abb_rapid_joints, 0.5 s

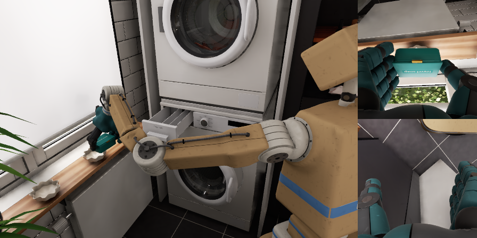R joints 2 5 115 5 -110 -87, 372 -258 494, 0 0 -100, 0 100 0, 156, tips 0 -96 181, 43 93 184, 14 93 184, -14 93 184, -43 93 184. L joints 37 75 70 56 -89 -63, 592 720 851, 34 27 -90, -62 78 0, 92, tips 0 61 180, 43 -57 183, 14 -58 183, -14 -58 183, -43 -57 183. Torso joints 293. Camera -418 663 1424, 85 -25 -46, -31 -95 -5
T_ROB_R: MoveAbsJ [2.0,4.9,115.3,5.2,-109.6,-87.2], vmax, fine, tool0;
T_ROB_R: g_MoveTo 156.4;
T_ROB_R: Set_thumb [0.0,-95.8,180.6];
T_ROB_R: Set_index [42.7,92.9,183.7];
T_ROB_R: Set_middle [14.2,92.9,183.7];
T_ROB_R: Set_ring [-14.2,92.9,183.7];
T_ROB_R: Set_little [-42.7,92.9,183.7];
T_ROB_L: MoveAbsJ [37.2,75.3,69.9,56.3,-89.0,-63.1], vmax, fine, tool0;
T_ROB_L: g_MoveTo 92.3;
T_ROB_L: Set_thumb [0.0,60.6,180.1];
T_ROB_L: Set_index [42.7,-57.5,183.4];
T_ROB_L: Set_middle [14.2,-57.5,183.4];
T_ROB_L: Set_ring [-14.2,-57.5,183.4];
T_ROB_L: Set_little [-42.7,-57.4,183.4];
Set_torso [292.8];

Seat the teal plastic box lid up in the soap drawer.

T_ROB_R: MoveAbsJ [1.9,4.9,115.4,5.1,-109.6,-87.2], vmax, fine, tool0;
T_ROB_L: MoveAbsJ [45.5,66.0,80.9,48.8,-100.6,-57.7], vmax, fine, tool0;
T_ROB_L: g_MoveTo 76.9;
T_ROB_L: Set_thumb [0.0,46.5,180.0];
T_ROB_L: Set_index [42.7,-51.4,183.4];
T_ROB_L: Set_middle [14.2,-51.4,183.4];
T_ROB_L: Set_ring [-14.2,-51.4,183.4];
T_ROB_L: Set_little [-42.7,-51.4,183.4];
